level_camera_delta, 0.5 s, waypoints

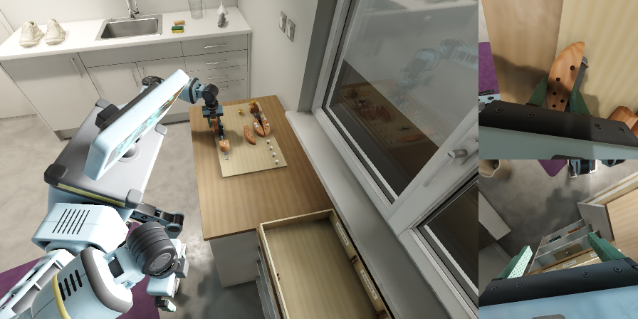R -174 650 180, 0 100 0, 4 0 100, 110. L -164 900 1079, 0 100 0, 99 0 13, 39. Base. Camera 945, -2 74 67, 100 2 0

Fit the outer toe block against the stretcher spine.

R500500500 L500511500500500500487 B500500500
